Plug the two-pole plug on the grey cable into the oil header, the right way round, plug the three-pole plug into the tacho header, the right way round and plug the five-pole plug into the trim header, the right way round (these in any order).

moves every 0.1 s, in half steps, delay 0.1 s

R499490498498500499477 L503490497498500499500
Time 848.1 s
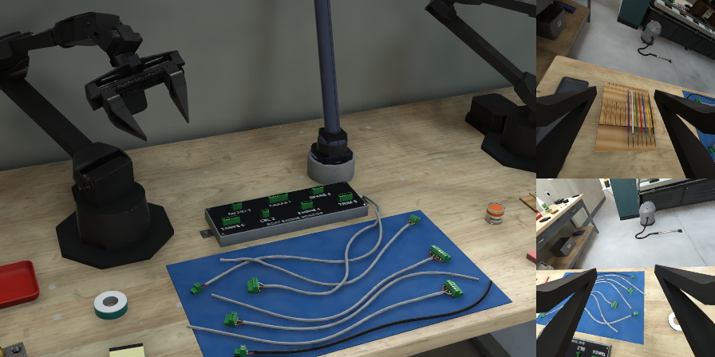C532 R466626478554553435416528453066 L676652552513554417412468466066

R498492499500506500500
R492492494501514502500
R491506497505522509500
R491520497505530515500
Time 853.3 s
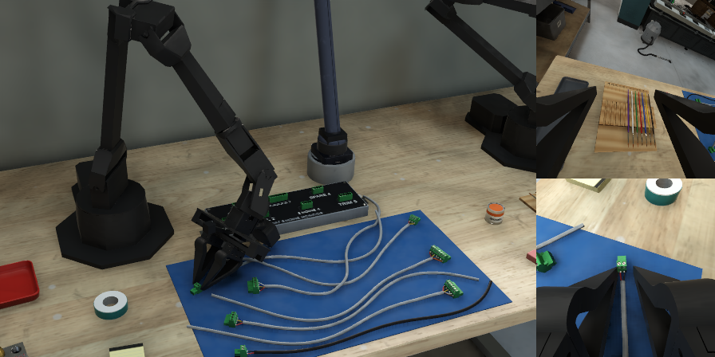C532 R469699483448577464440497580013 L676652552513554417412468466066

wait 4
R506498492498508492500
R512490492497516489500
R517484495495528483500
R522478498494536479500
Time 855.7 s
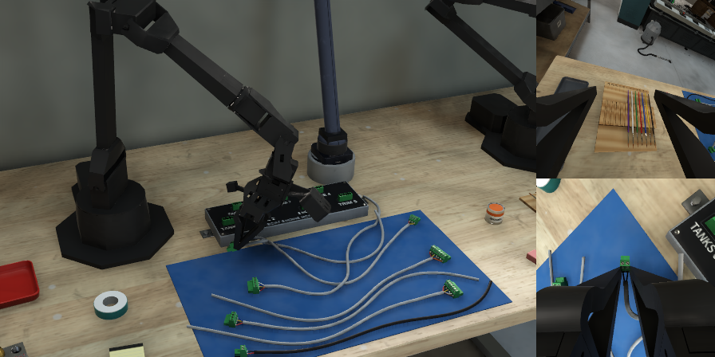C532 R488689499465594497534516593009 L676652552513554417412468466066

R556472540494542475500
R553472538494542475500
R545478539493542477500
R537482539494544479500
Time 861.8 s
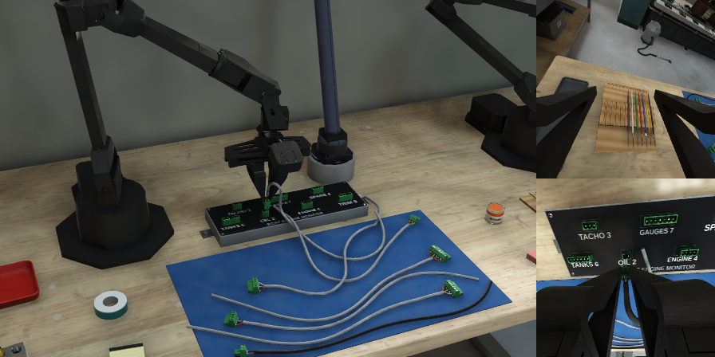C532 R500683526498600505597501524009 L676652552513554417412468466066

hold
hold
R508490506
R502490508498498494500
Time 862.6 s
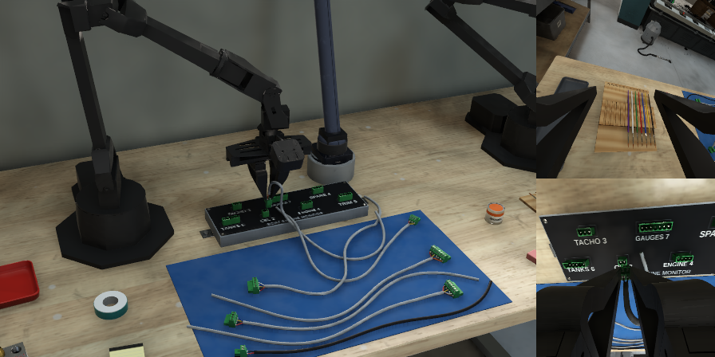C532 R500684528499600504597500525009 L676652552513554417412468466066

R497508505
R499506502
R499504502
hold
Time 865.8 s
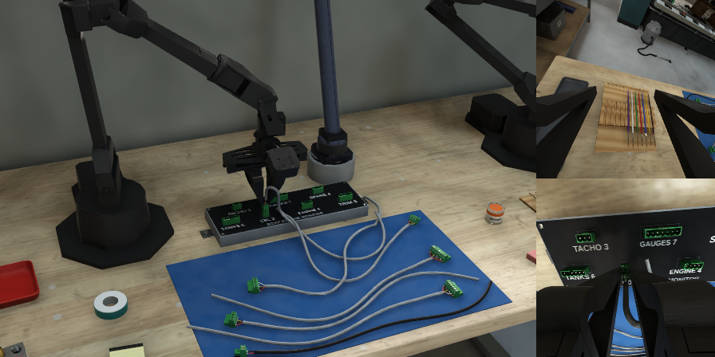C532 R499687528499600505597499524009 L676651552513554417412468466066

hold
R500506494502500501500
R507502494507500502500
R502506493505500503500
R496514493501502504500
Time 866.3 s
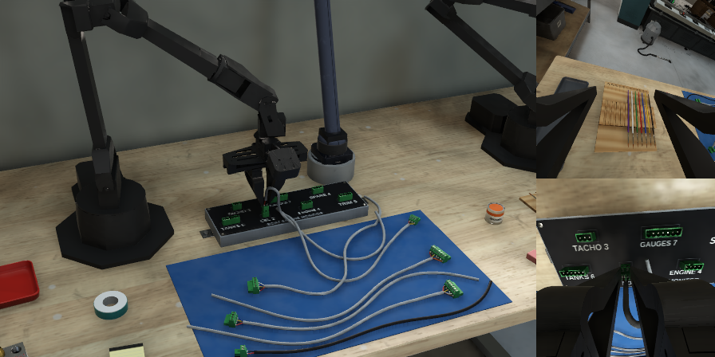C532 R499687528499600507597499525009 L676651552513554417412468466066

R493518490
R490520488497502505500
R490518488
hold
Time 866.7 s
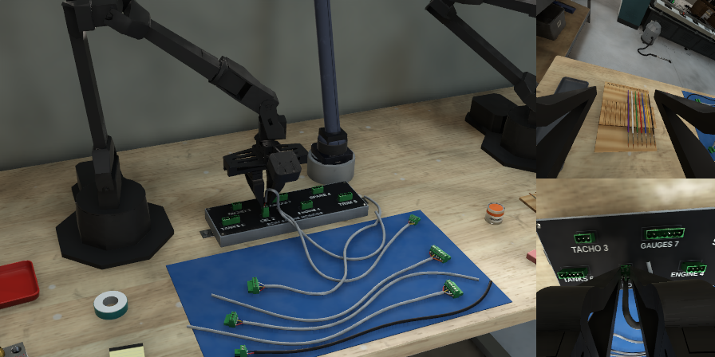C532 R499688528499600507597499525009 L676651552513554417412468466066

hold
R493508490497502503500
R496504493499502502510
R496504493499502502505
hold
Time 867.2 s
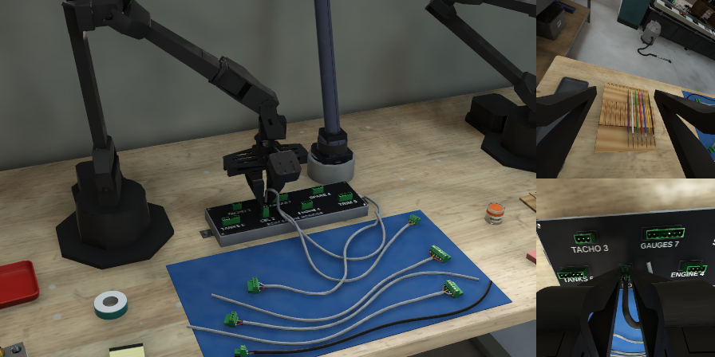C532 R499688528499600507597499524009 L676651552513554417412468466066

hold
R501496496
R503490495501502496500
R507482496502500493500
R513476494502500491500
R517472493502500491500
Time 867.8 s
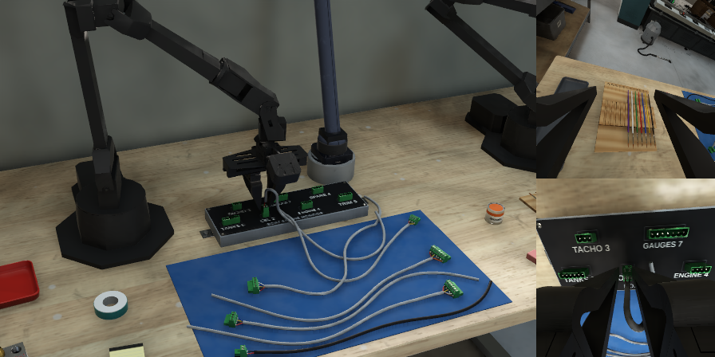C532 R498689528498600507597500525014 L676651552513554417412468466066

R519474492
R519476494502502491500
R517480495
R516482497502500491486
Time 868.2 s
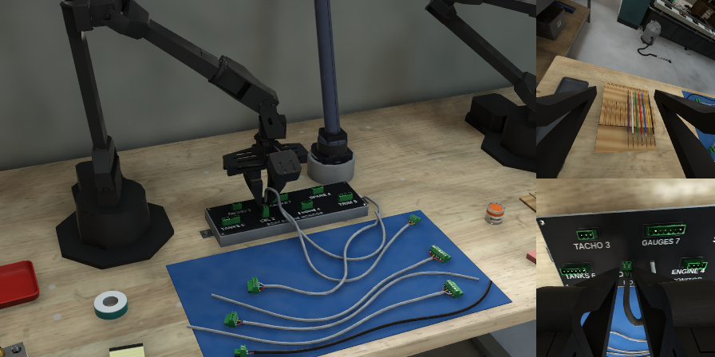C532 R499687527498600508597500525014 L676651552513554417412468466066

hold
hold
hold
hold
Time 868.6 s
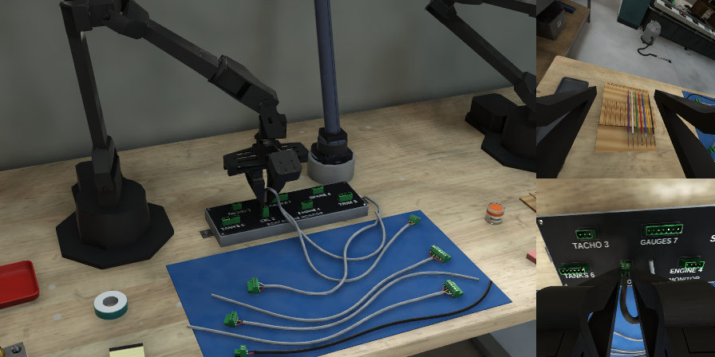C532 R499687527499600508597499525009 L676651552513554417412468466066

hold
R508492500497500497500
R504498501496500501500
R502500501
R502504501
R494508502499500502500
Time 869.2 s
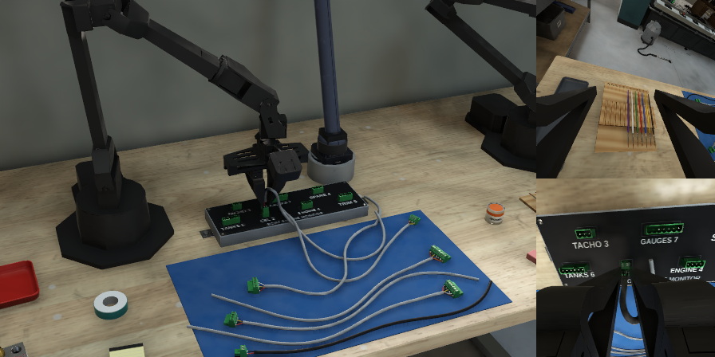C532 R499687527499600507597499525009 L676651552513554417412468466066

R487514500498500507500
R485514500
hold
R485514500
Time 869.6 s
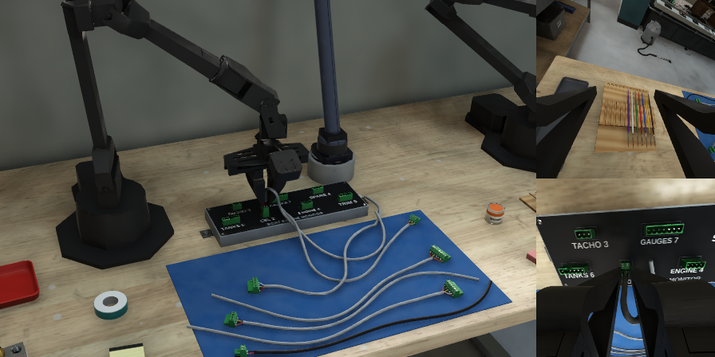C532 R499687527499600506597500525009 L676651552513554417412468466066

hold
hold
R492508500499500504500
R496502501501500502513
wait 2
R502496499499500498500
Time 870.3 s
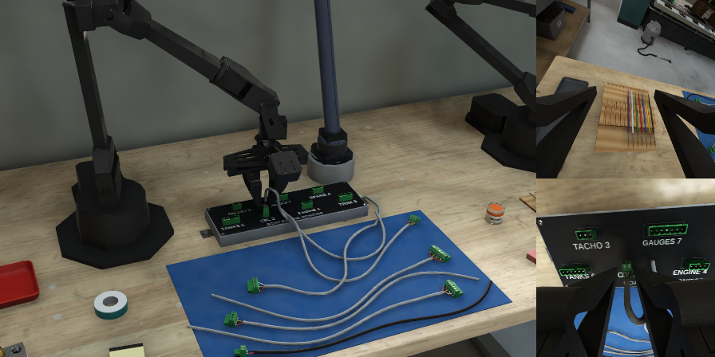C532 R499688527497600506597501525022 L676651552513554417412468466066

R502494499
R508476500501500496500
R514456498502500491500
R520436496
R525420494503498489500
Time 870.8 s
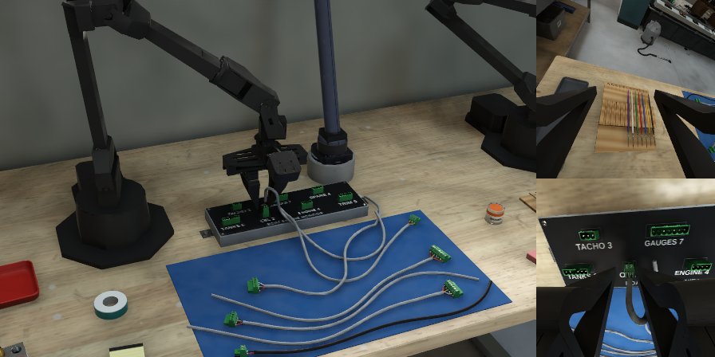C532 R498687527496600507597502525022 L676651552513554417412468466066

R523410487
R521408479502496493529
R518422478506484498500
R517444480509472503500
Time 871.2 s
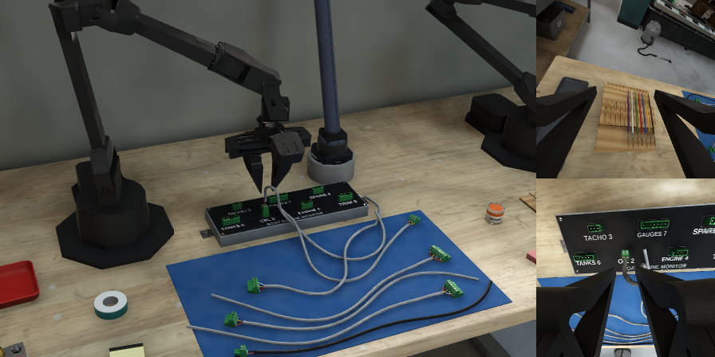C532 R500677526498600508596500526023 L676651552513554417412468466066

R515462479513464509500
R515476473514462511500
R514484462514462512500
R513490454514462511500
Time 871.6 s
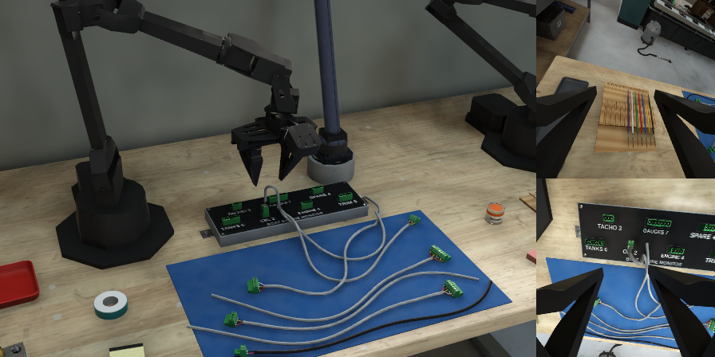C532 R501671523490599512590503544051 L676651552513554417412468466066

R511496445514462511500
R511504438512460511500
R509510433512460511500
R510514428512462511500
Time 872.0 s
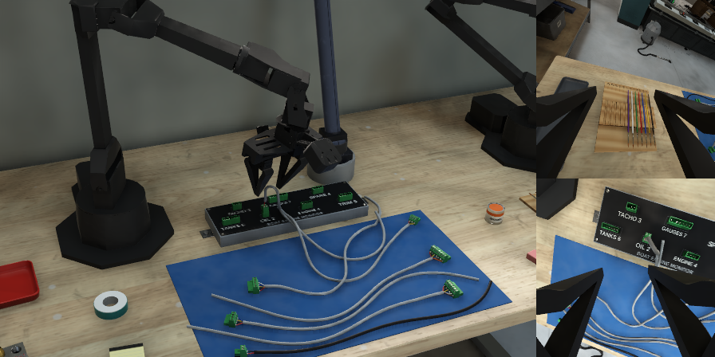C532 R501672516479596517577506564051 L676651552513554417412468466066

R509518426512462511500
R509522424510462512500
R507526425510460514500
R505528425510460514500
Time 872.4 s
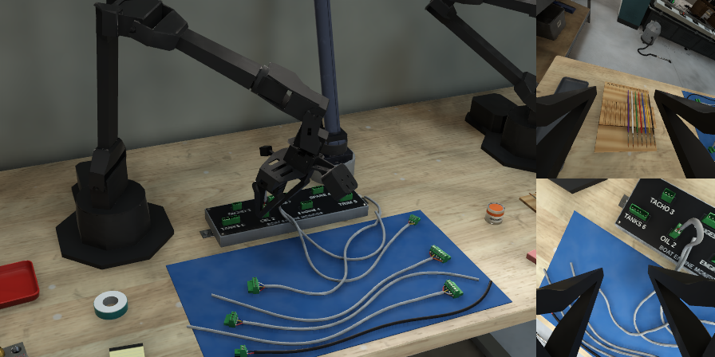C532 R501676505467593517559506580051 L676651552513554417412468466066

R505528425510462514500
R503528426510462514500
R503528432510462514500
R501528439510460514500
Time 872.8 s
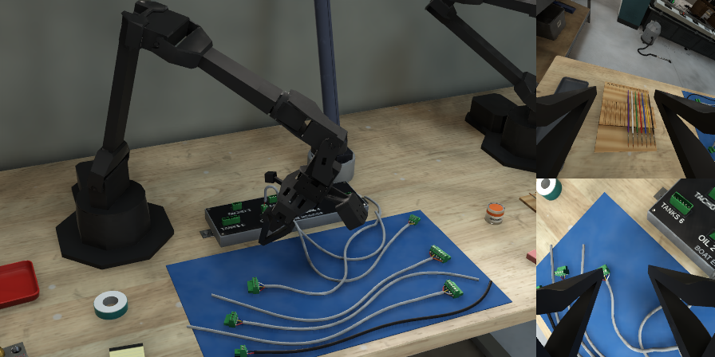C532 R501682494455588515539504592051 L676651552513554417412468466066

R500528446510460514500
R499526454510460514500
R500522465508462512500
R501518477507466510500
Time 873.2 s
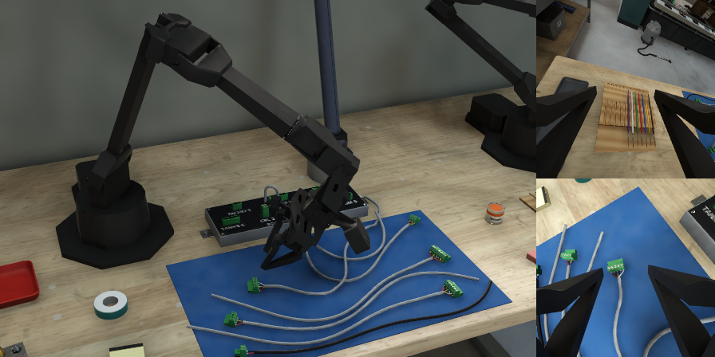C532 R500688487445583510517500599051 L676651552513554417412468466066

R504510484505472509500
R506504492504478505500
hold
hold
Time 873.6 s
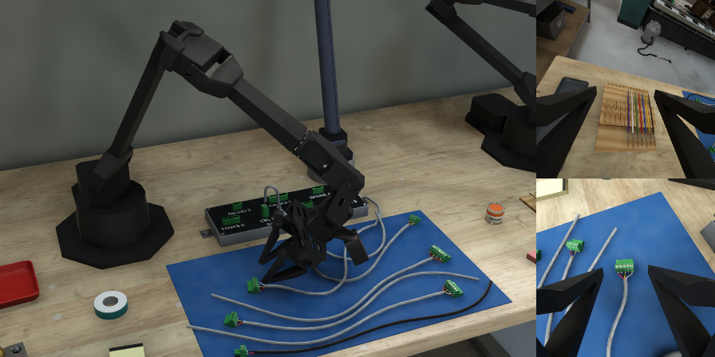C532 R499692484438578504501495600051 L676651552513554417412468466066

hold
R497504497503502497492
R488514495508506498500
R484522494508510498500
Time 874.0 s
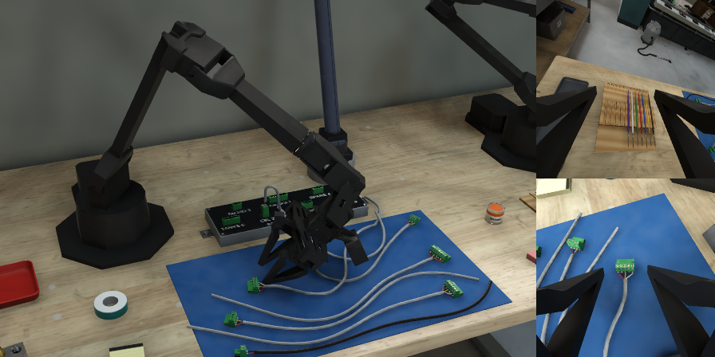C532 R499692484437578503499495600045 L676651552513554417412468466066

R485522492
R492520494
R498516499
R500510500
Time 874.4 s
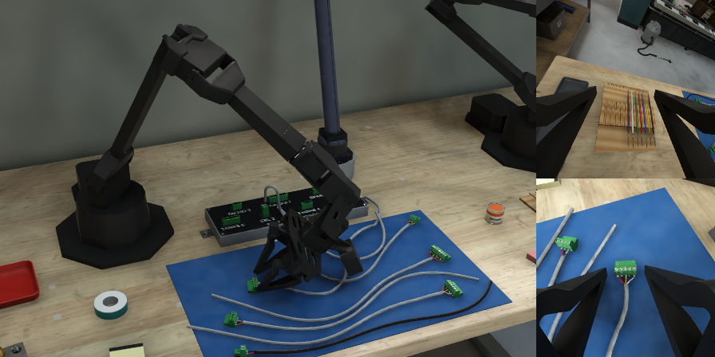C532 R497696483438578508503491600043 L676651552513554417412468466066

R499504498498502499500
R501500498
hold
hold
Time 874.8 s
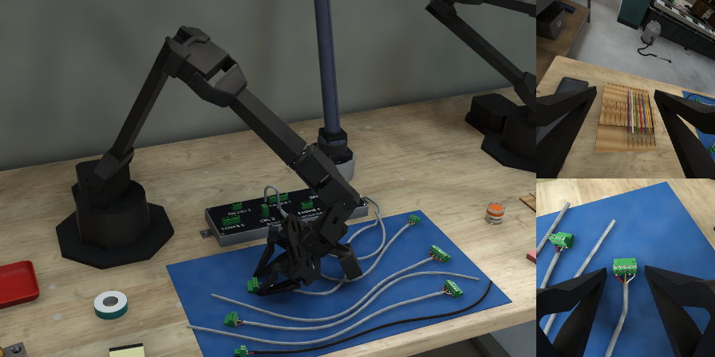C532 R497698483438578509503492600043 L676651552513554417412468466066

hold
R499496498500500500460
R499496498500500500460
R501496498500500500461
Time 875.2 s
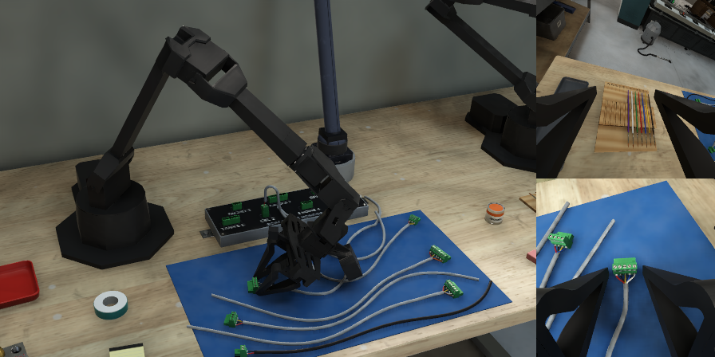C532 R497698483438578509503492600035 L676651552513554417412468466066

hold
hold
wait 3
R501494498499500498510
R501494498499500498505
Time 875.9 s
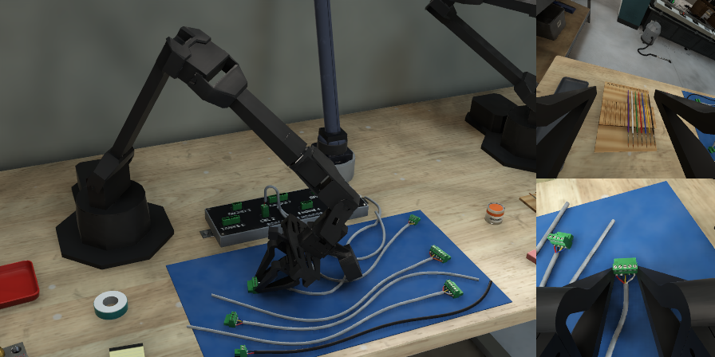C532 R497698483438578509503492600025 L676651552513554417412468466066

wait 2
R503492497
R509490495
R513488496
R516488499 L502492499
R519490501497498497500
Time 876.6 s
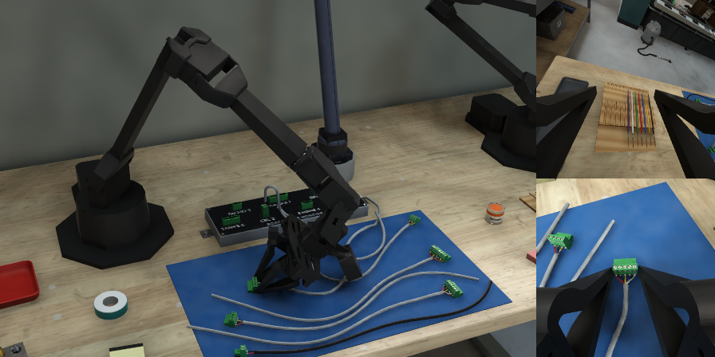C532 R497698483437577509503491600030 L676651552513554417412468466066

hold
hold
hold
R511492497499498496471
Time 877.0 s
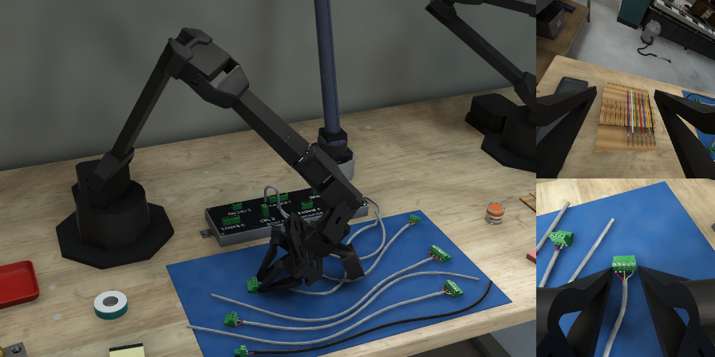C532 R498698484437577509503491600030 L676652552512554417412468466066

hold
hold
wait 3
R510486497496506493500
R510478497492514488500
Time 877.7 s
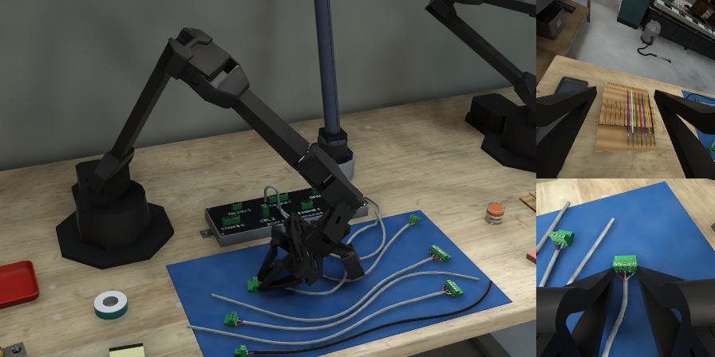C532 R498698484437577508503491600025 L676652553512554417412468466066

R518470503489526483500
R528460510485534477500
R544452520484538475500
R558448533483540472500
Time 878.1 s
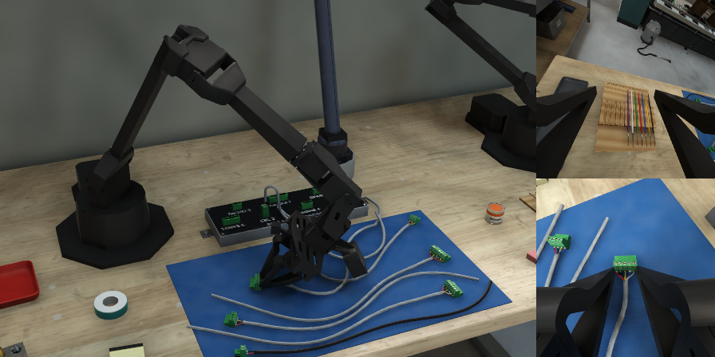C532 R499696484442581511513496599025 L676652553512554417412468466066

R570446546483540472500
R580446558483540470500
R585448567485540471500
R588448570485540471500
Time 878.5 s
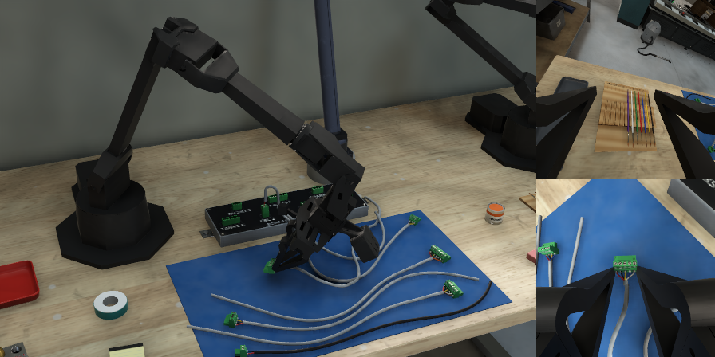C532 R507692491454587516536502593025 L676652553512554417412468466066

R591450573485542471500
R594452578486542473500
R596460584484542475500
R595468586484540475500
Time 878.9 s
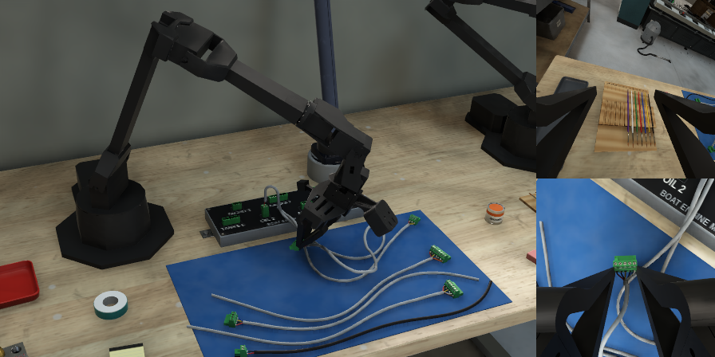C532 R518688502467593518558504582025 L676652553512554417412468466066

R589474588485540477500
R582478586485540477500
R576480580485540477500
R569480571482540476500
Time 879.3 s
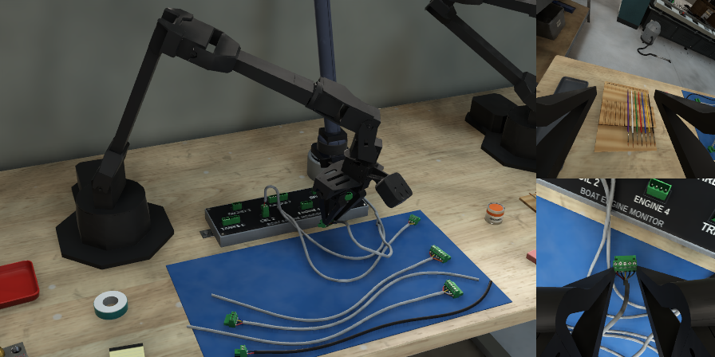C532 R531685515480597516576505565025 L676652553512554417412468466066

R559480564482540476500
R546480557482540476500
R535480548485538477500
R525482536485534479500
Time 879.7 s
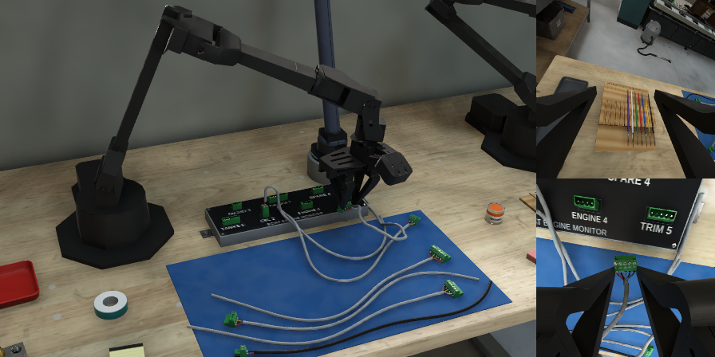C532 R539685525492599510590503544025 L676652553512554417412468466066

R513482523489526483500
R508480514491518484500
hold
hold
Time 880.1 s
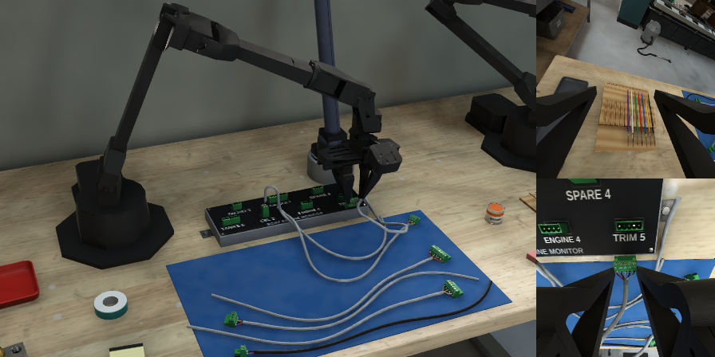C532 R541687530500600503596499528025 L676652553512554417412468466066

R505472503500502492500
hold
R505472503500500492508
R511476495504500493500
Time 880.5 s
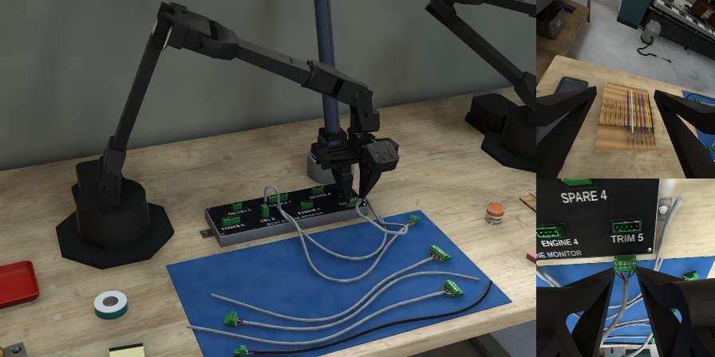C532 R541687530501600502597499526025 L676652553512554417412468466066

R521482481513500494500
R525494472515500493500
R523508464509504495500
R516516476
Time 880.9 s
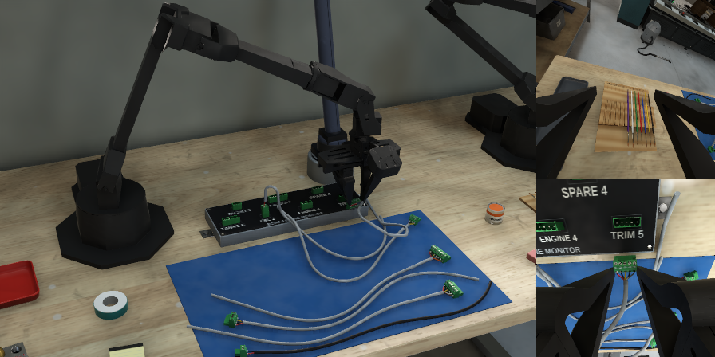C532 R542687528501600507596497527025 L676652553512554417412468466066

R511512501
R507502515
R502490520501500496500
R498482530503498497500
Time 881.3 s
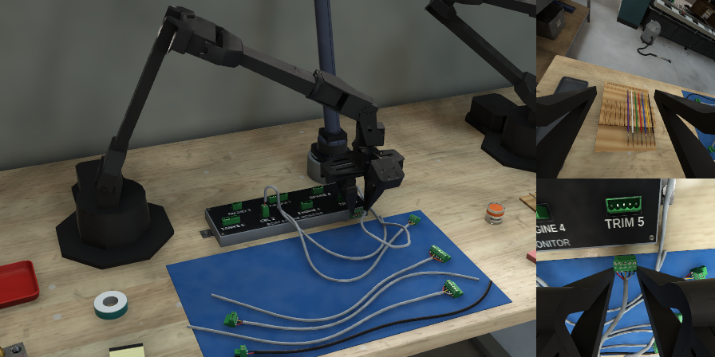C532 R543690526502600508597496525025 L676652553512554417412468466066

R493478540506494498500
R497472540510494497500
R507464531513494496500
R511464530518496497508
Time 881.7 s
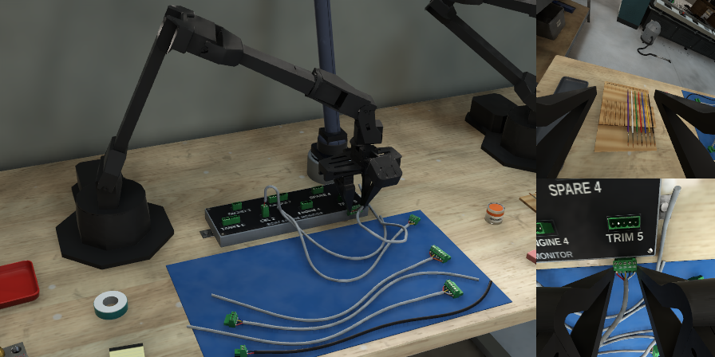C532 R542690530500599510596497526025 L676652553512554417412468466066

R512470528522496498500
R512476528523498499500
R511482524525498499500
R511484517520500498500
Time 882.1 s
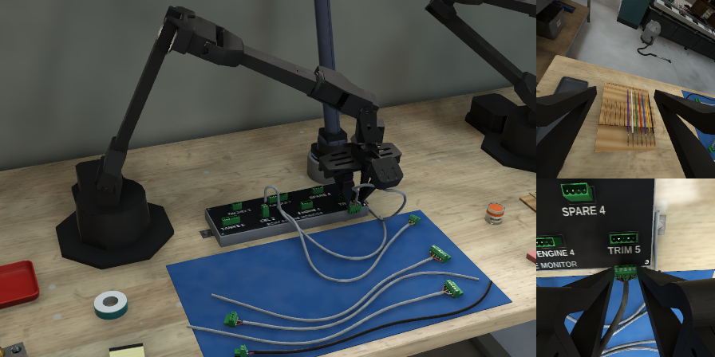C532 R542688533498598520596496527026 L676652553512554417412468466066

hold
hold
hold
hold
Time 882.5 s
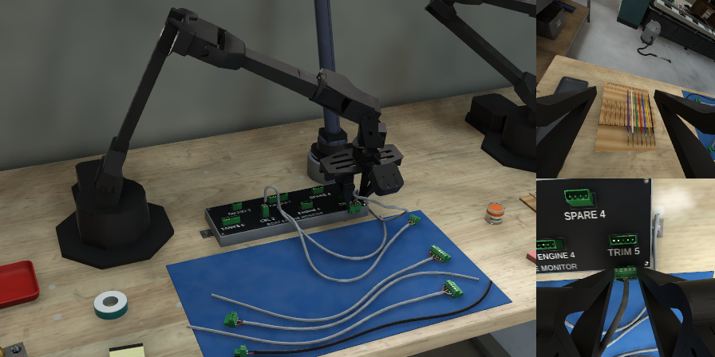C532 R542688533498596526596495526025 L676652553512554417412468466066

R509486516
R508486519503496497500
hold
R506486521
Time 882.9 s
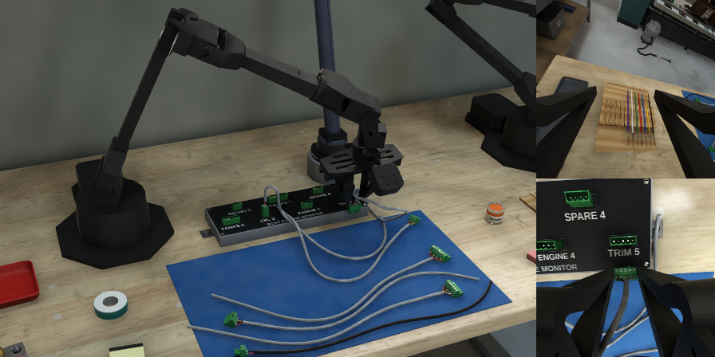C532 R542688533498596527596495526025 L676652553512554417412468466066

hold
hold
R509464510500498494490
R511442503498500492500
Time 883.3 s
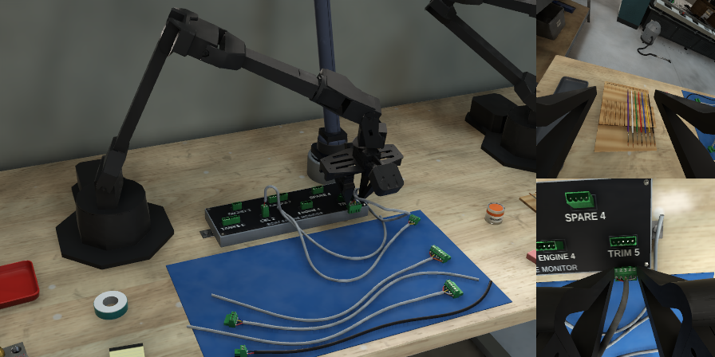C532 R542688533497596527596495526025 L676652553512554417412468466066

R509424510497500490500
R506414521497500489500
R500426535497500489500
R492448544495500491500
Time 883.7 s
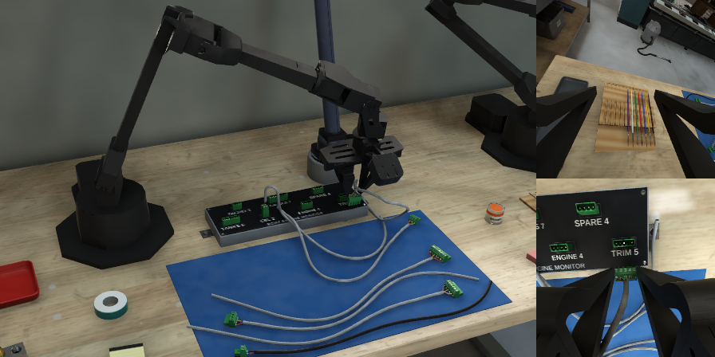C532 R542683534497597526597496526025 L676652553512554417412468466066

R492464542
R491476534
hold
hold
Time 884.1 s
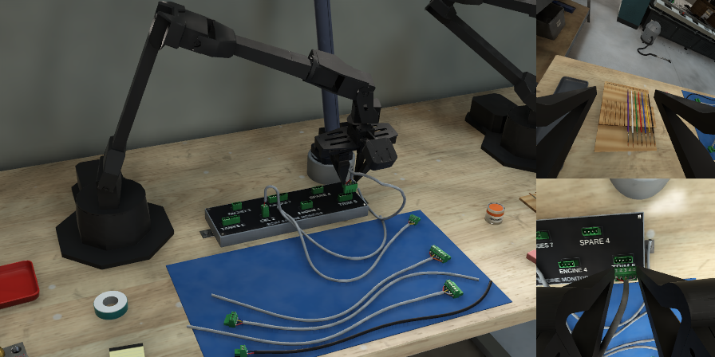C532 R540681540498597524597496526025 L676652553512554417412468466066

R504474505500500494500
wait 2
R507476510503498495500
R509478516505496494500
R508478519
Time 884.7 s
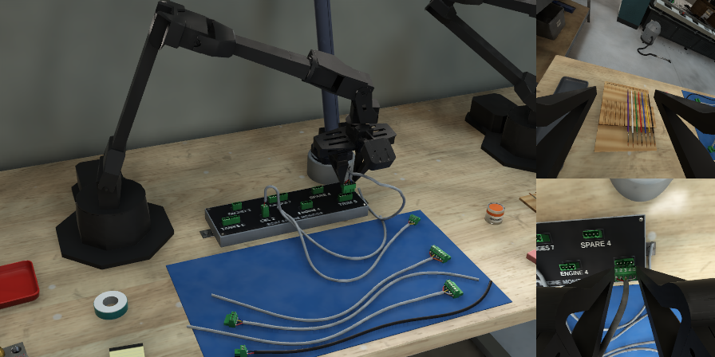C532 R539681541497597524597497526025 L676652553512554417412468466066

R505478517502498493500
R503482516502500493500
R502484512
R501488510
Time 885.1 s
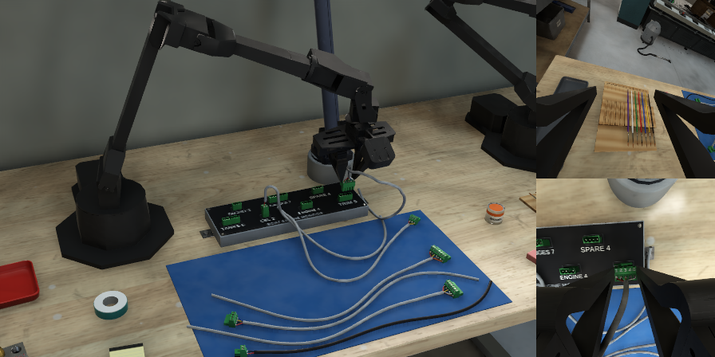C532 R539681542497597525596496526025 L676652553512554417412468466066

hold
R502484508
hold
hold
hold
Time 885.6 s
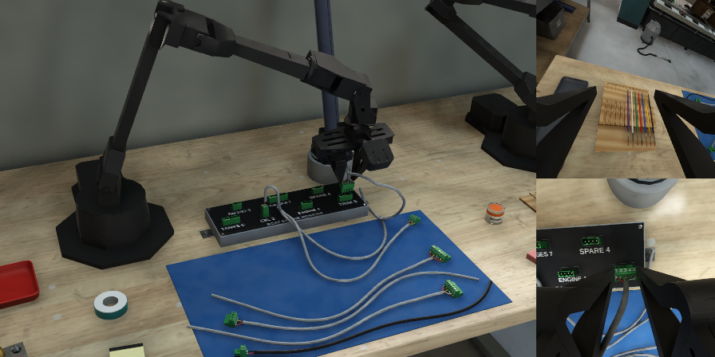C532 R539682543497597525596496526025 L676652553512554417412468466066

R500490500501500498500
R499500496502500499500
R496504495
R498506494
hold
